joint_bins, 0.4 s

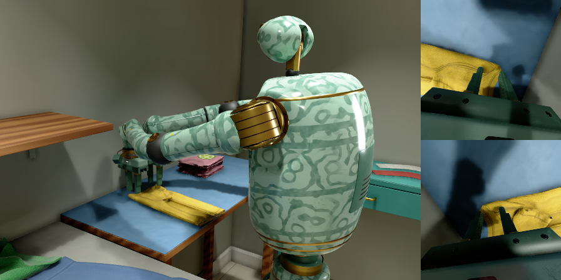R joints 86 -2 -93 41 112 -95 -12, 599 -29 39, -2 -1 -100, -99 11 2, 35. L joints 75 1 -60 42 89 -112 -26, 611 76 38, -3 0 -100, 99 -12 -3, 34. Torso joints 299. Base. Camera -296 1060 566, 50 -83 -25, -85 -52 4

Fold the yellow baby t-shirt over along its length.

124 123 129 115 127 130 120 82 127 124 128 115 125 135 118 78 128 128 128 128
